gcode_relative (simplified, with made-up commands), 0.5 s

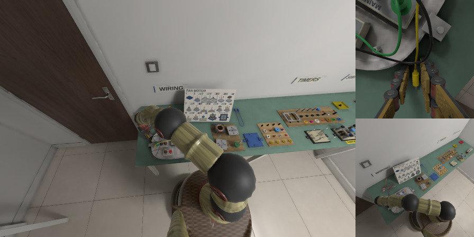R 478 417 23, 0 1 -100, -61 79 0, 20. Base. Camera 48 195 933, 56 -2 -83, -3 -100 0

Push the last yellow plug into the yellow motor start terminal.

G91 G1 X0.2 Y-0.2 Z-0.2 A-0.1 B0.1 C0.5 S9.4
